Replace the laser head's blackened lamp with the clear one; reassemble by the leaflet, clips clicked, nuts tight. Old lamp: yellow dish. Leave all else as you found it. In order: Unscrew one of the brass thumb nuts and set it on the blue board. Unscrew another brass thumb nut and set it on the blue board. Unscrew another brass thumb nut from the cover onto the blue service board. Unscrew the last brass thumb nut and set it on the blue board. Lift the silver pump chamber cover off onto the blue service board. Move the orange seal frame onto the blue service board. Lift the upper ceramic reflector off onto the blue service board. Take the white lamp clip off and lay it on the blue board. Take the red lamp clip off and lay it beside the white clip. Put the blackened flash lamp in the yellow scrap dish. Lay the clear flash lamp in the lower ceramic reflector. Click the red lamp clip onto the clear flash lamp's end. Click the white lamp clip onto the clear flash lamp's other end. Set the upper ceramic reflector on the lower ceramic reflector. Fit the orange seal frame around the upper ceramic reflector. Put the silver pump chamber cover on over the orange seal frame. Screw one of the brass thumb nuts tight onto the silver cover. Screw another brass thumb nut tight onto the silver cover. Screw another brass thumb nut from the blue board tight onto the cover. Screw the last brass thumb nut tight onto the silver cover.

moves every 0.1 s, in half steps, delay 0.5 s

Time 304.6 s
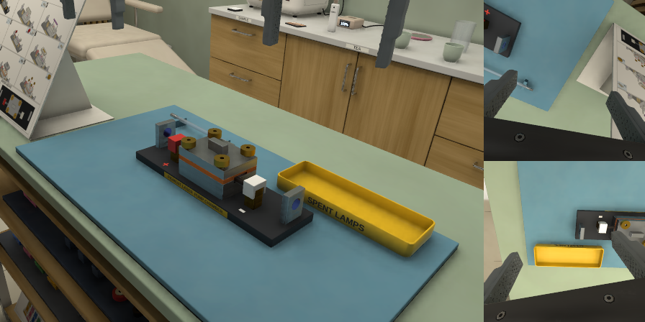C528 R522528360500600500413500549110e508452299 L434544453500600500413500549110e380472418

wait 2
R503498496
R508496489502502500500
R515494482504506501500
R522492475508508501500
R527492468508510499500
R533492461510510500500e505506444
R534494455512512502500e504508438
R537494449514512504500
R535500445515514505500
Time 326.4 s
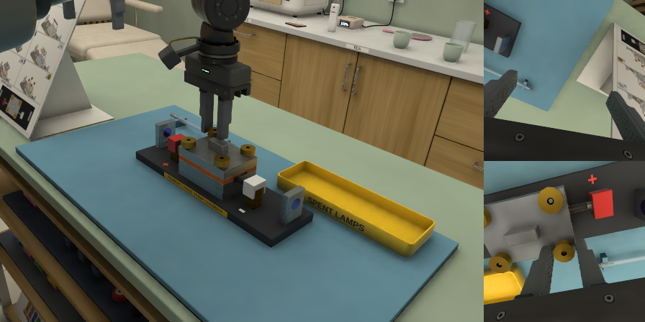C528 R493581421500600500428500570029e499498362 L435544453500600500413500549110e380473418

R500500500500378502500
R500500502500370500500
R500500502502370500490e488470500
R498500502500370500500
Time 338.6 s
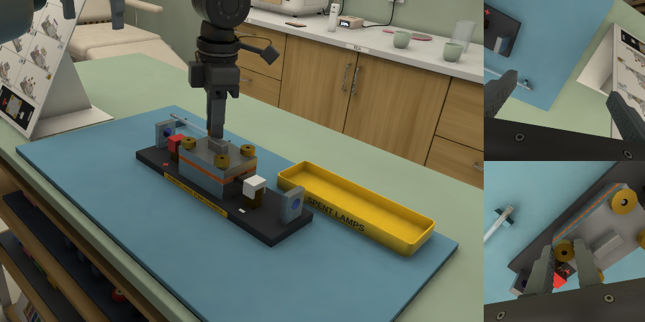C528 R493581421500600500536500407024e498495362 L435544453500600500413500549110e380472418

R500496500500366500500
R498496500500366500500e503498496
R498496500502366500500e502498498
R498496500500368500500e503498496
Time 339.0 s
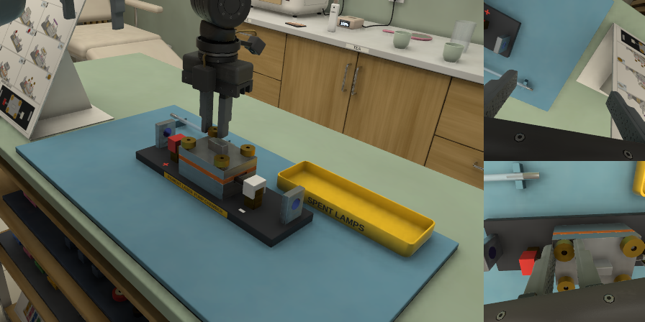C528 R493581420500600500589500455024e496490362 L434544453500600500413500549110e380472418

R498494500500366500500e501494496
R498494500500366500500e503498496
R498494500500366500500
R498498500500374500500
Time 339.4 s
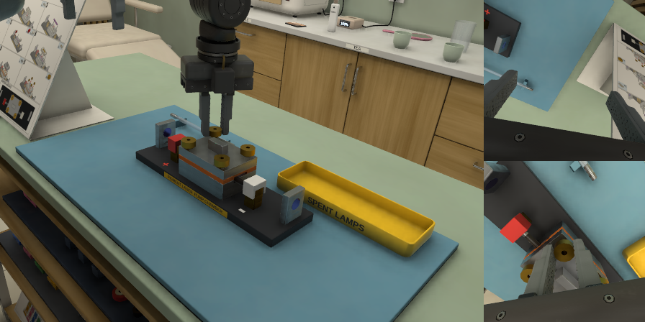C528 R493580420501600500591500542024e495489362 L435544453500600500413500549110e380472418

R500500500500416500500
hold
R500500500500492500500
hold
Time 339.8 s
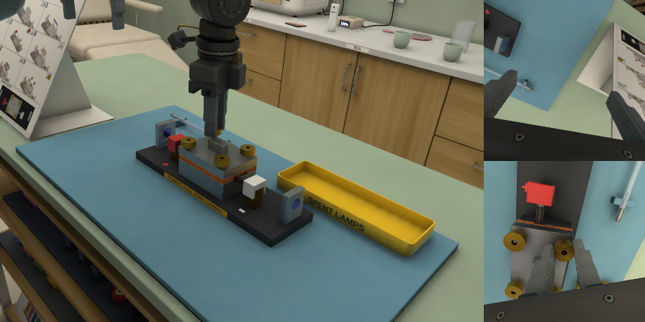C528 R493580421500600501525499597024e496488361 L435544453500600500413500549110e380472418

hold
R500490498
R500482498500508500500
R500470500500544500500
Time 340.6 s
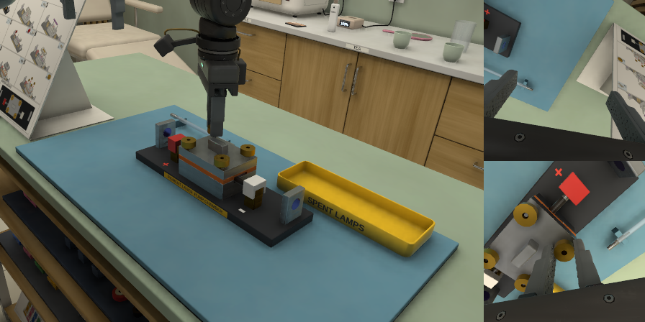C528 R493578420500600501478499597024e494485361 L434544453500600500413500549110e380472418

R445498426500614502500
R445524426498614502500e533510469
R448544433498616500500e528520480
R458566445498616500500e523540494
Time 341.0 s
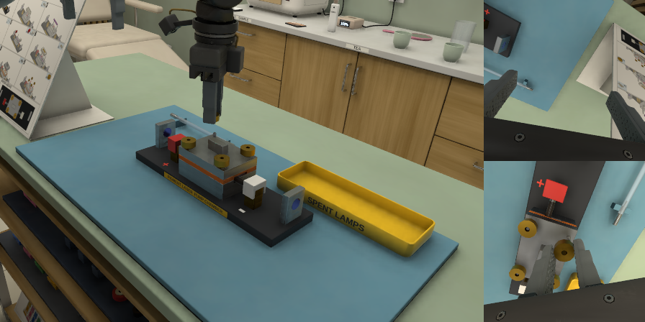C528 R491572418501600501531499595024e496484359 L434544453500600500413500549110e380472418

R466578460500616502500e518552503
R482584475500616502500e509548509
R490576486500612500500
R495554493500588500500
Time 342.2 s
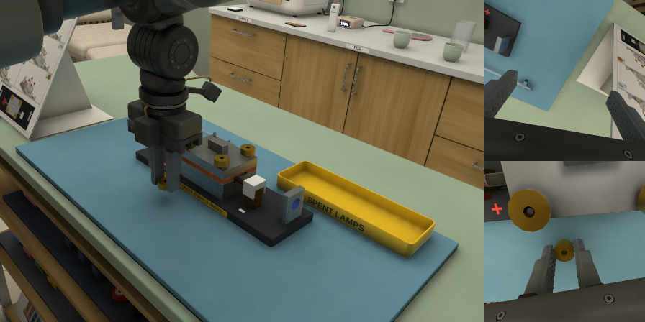C528 R475594397500600499580500440024e508500353 L434544453500600500413500549110e380472418

R500508500
R500516500
R498522500
R500518500
R500514500
R500508500
hold
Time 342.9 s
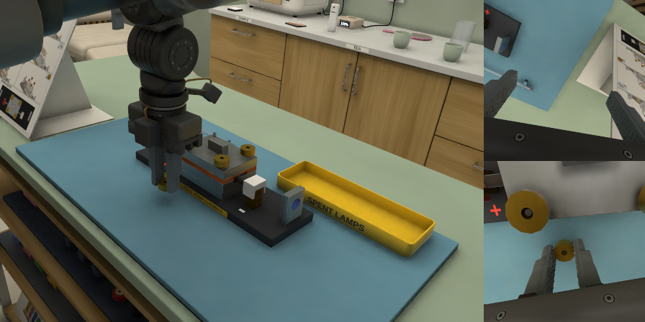C528 R475595397500600499580500440024e508501353 L434544453500600500413500549110e380472418

hold
hold
R500498500502500500510
R500498500502500500509
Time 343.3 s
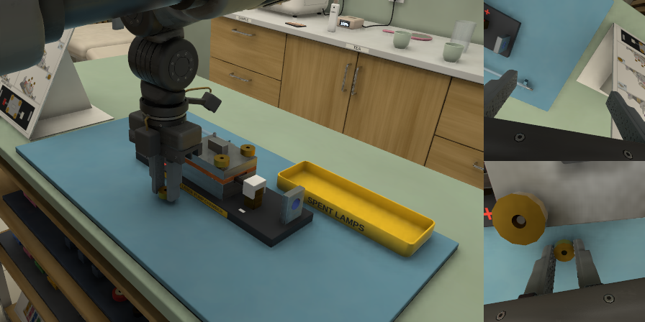C528 R475598397500600499580500440024e508503353 L434544453500600500413500549110e380472418

hold
hold
R498496500
R498486500
R500474500500526500500
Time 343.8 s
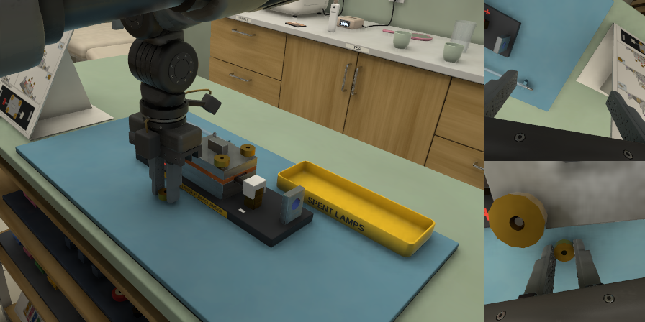C528 R475599397500600500580500440033e509503353 L434544453500600500413500549110e380472418

R500464500498572500500e501478494
R500456498498610500500e495462495
R502450498500626500500e495454491
R508444499500630500500e496448487
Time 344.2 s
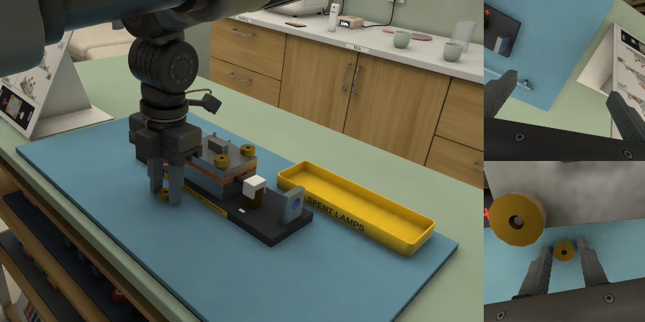C528 R475598397500600500580500440033e509503353 L434544453500600500413500549110e380472418

R514442498500630500500e501460484
R524442500498630500500e502452478
R533448497500630500500e506462475
R543454499500630500500e508468473
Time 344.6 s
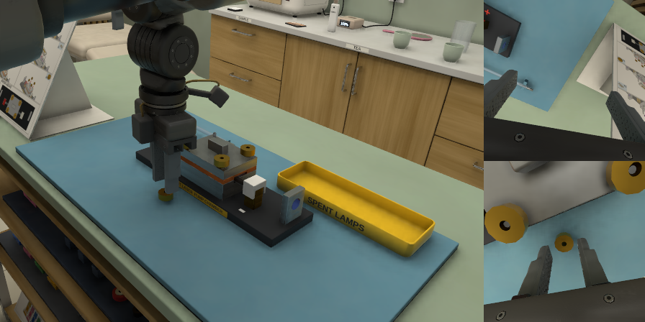C528 R475592397500600500550500413033e508499352 L435544453500600500413500549110e380473418

R549462498500630500500e511472471
R557472497500630500500e513484472
R561484496500628500500e514492474
R557496497500628502500e513500480
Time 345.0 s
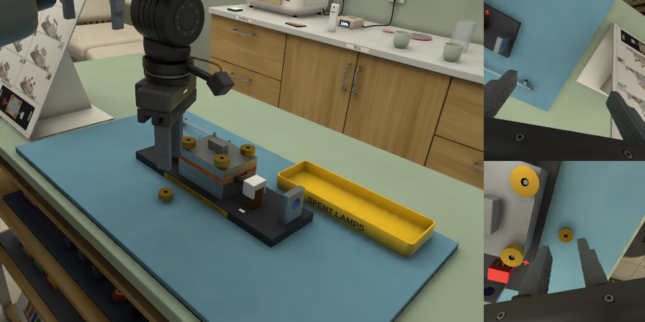C528 R479580397500600500457500410033e509488348 L434544453500600500413500549110e380473418

R549506498500630500500e512508488
R531514499500614500500e511518494
R514518498500586500500
R504516501500552500500
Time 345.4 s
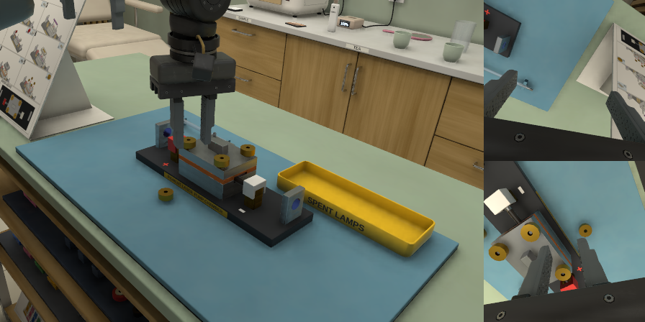C528 R487574396500600500406500465033e510484343 L434544453500600500413500549110e380472418

R500510500
hold
R498502500500500500500
hold
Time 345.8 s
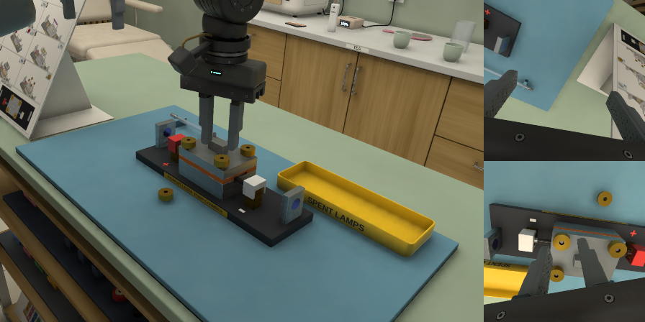C528 R497574396500600500411500546033e513486340 L435544453500600500413500549110e380473418

hold
hold
R500508500500498500500
R500518500
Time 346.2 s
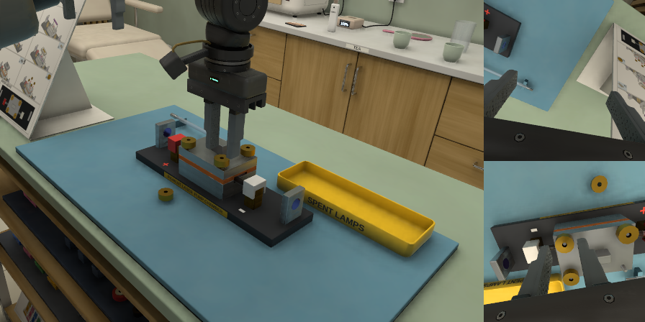C528 R497576396500600500424500566033e514488340 L434544453500600500413500549110e380473418

R500522500500498500500
R500520500
R500514500
R500510498
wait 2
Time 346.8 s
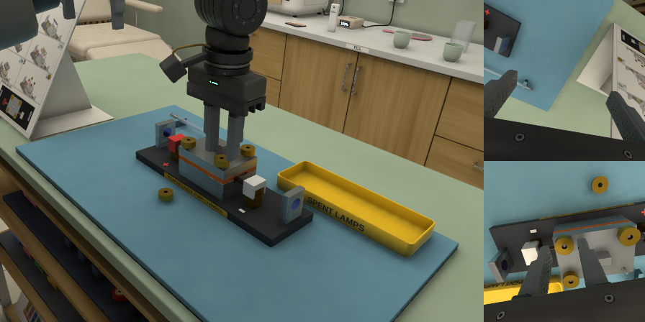C528 R497578396500600500424500565033e514489341 L434544453500600500413500549110e380473418

hold
R500500500500498500485
R500500500500488500500
R500498500500450500500
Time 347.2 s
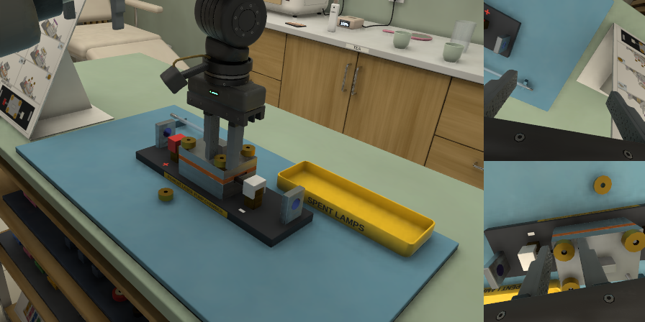C528 R497581396500600500424500565033e515491341 L435544453500600500413500549110e380473418

R498498500500406500500e491480503
R500498500500378500500
R500498500500368500500
R500498500500366500500e489476504
R500498500500364500490e493486503
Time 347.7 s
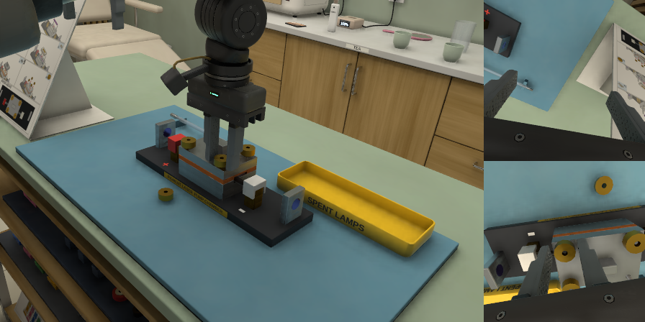C528 R497582396500600500420500560026e515491341 L434544453500600500413500549110e380473418

R500498500500366500500
R500498500500366500500
R500498500500366500500e500500500
R500498500500366500500
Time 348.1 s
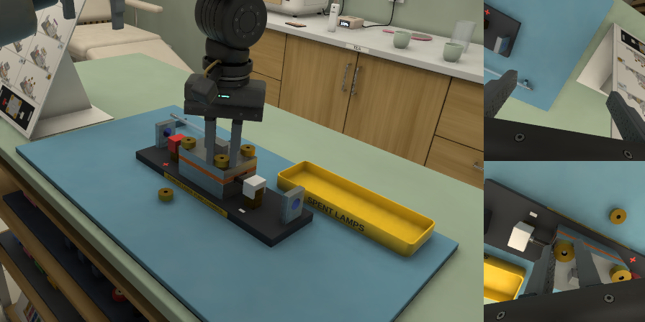C528 R497582396499600500401499485024e513487342 L434544453500600500413500549110e380473418

R500498500500366500500e505506497
R500498500500364500500
R500498500500366500500
R500498500500368500500e500498498
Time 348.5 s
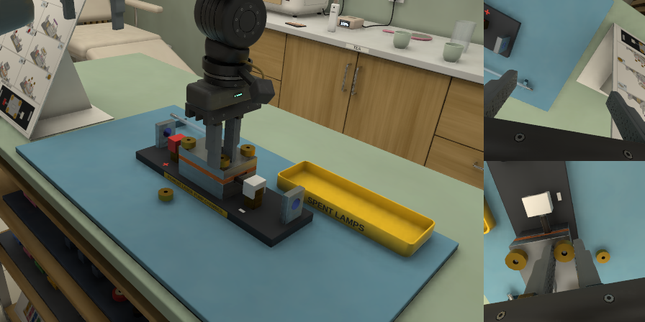C528 R497582396500600499450499413024e512486343 L434544453500600500413500549110e380472418

R500498500500366500500
R500498500500366500500e505506497
R500498500500366500500
R500498500500368500500e502502498
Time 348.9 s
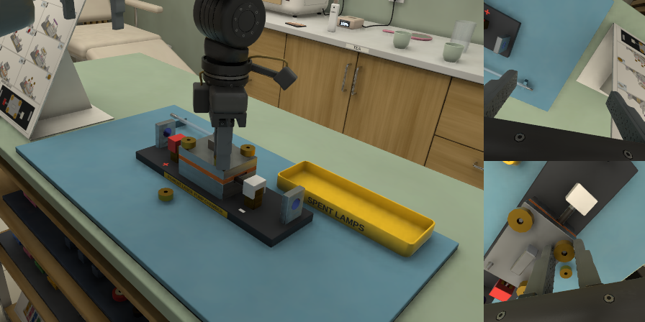C528 R497582396500600499526499404024e512486342 L434544453500600500413500549110e380472418

R500498500500366500500
R500498500500366500500e500498498
R500498500500366500500e502502498
R500498500500366500500
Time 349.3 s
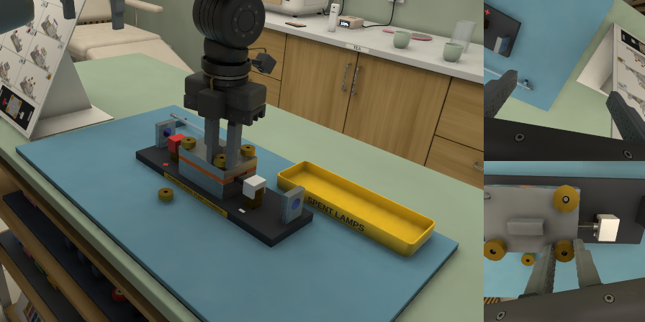C528 R497582396501600500596499471024e512486342 L434544453500600500413500549110e380473418

R500498500500366500500e500500500
R500498500500366500500
R500498500500366500500
R500498500500374500500
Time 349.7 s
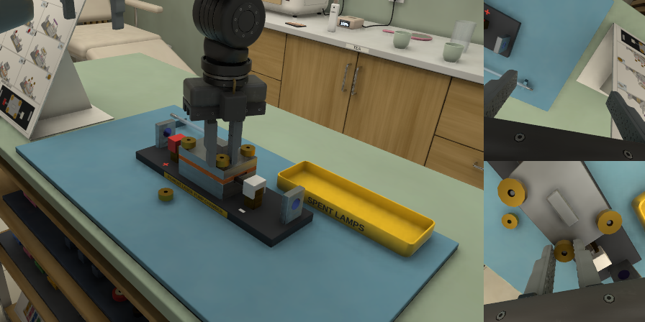C528 R497581396500600500583499556024e512486342 L434544453500600500413500549110e380473418

R500498500500414500500
hold
R500498500500492500500
hold
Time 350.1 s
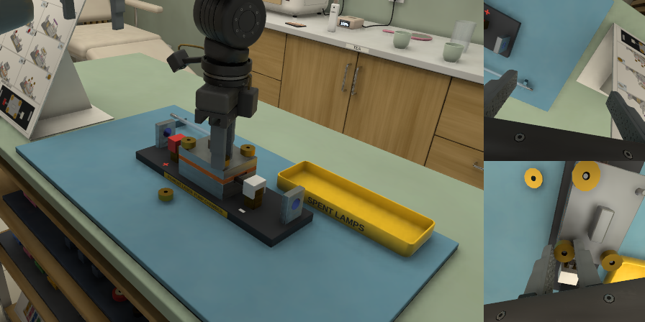C528 R497581396500600501520499598024e512486342 L434544453500600500413500549110e380473418

hold
R500498500500502500510
R500498500500512500506
R500498500500552500500
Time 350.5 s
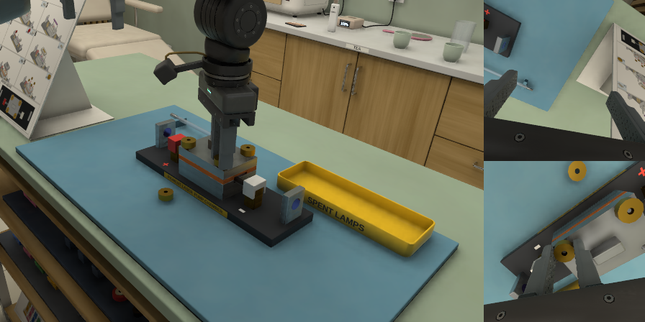C528 R497581396500600500461499592024e511483342 L434544453500600500413500549110e380473418

R498500498498594500500
R498500498498622500500
R500500500500632500500
R500500500500634500500
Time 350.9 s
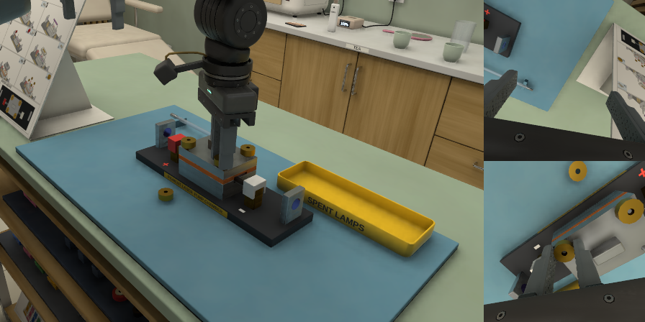C528 R497581396500600501461499592031e511483342 L434544453500600500413500549110e380473418

R500500500500634500500
R498500500500634500500
R500500500500636500500e506516499
R500500500500632500500e500500500
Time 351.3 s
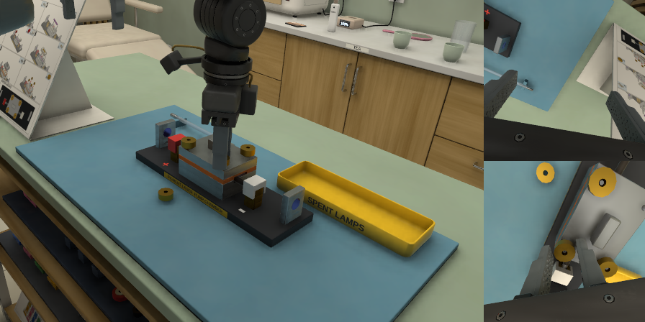C528 R497581396500600500522500598030e512486342 L435544453500600500413500549110e380473418

R500500500500632500500
R498500500500634500500e500502502
R500500500500636500500e498496502
R500498500500634500500
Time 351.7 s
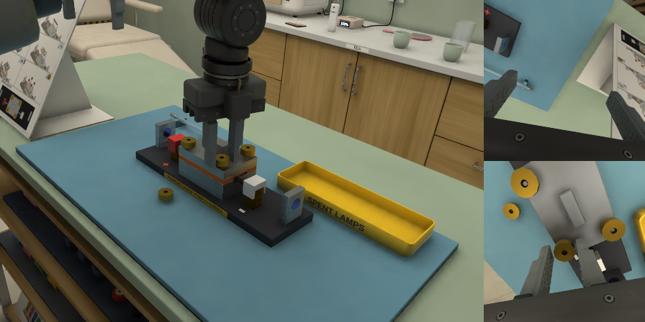C528 R497581396500600500590500543030e514491341 L434544453500600500413500549110e380473418

R498498500498632500500e498496502
R498500500498634500500e498498502
R500500500500636500500
R500500498500634500500e500498498
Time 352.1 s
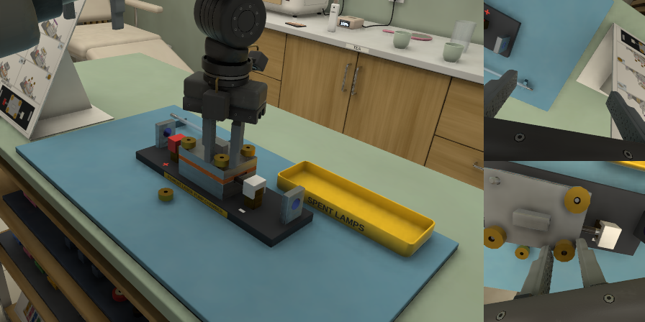C528 R497581396500600500584500446030e515491341 L434544453500600500413500549110e380472418

R500500498500634500500
R500498500500632500500e495494505
R500500500500634500500e498496502
R500498502500634500500
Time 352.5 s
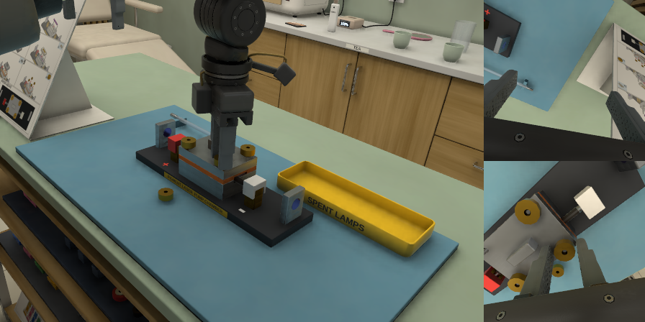C528 R497581396500600500523500403030e514491342 L435544453500600500413500549110e380472418

R498500500500634500500e500502500
R500500500500634500500e500500500
R500500500500634500500
R500500500500634500500
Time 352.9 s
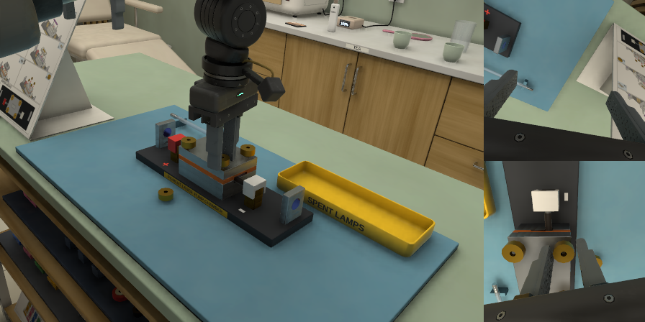C528 R497581396500600500438500421030e515492341 L435544453500600500413500549110e380473418

R500500500500626500500e504510499
R500500500500586500500
R500500500500538500500
hold
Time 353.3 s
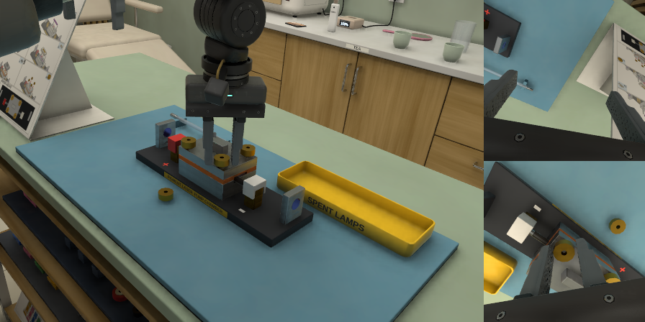C528 R497581396500600500401500511030e515492341 L435544453500600500413500549110e380472418

hold
hold
R500498500500496500488
R498498500500488500500
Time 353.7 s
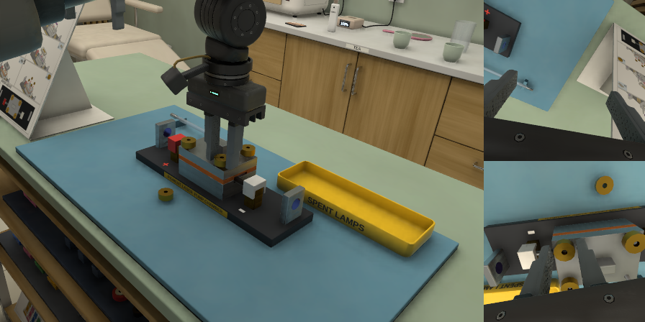C528 R497581396500600500423500564030e515493341 L435544453500600500413500549110e380472418

R498498500500448500500e496488499
R498498500500406500500
R498498500500376500500e492476501
R498498498500368500500
R498498498500366500490
